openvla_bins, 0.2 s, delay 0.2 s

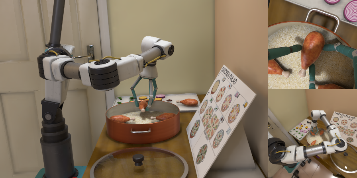R 52 81 1533, -9 94 33, 97 16 -19, 52, tips 0 -34 199, 29 16 199, -27 15 200. Base. Camera 549, -7 -97 -25

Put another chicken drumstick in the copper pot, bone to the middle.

128 130 128 128 128 128 55 128 128 128 128 128 128 128 128 128 128 128 128
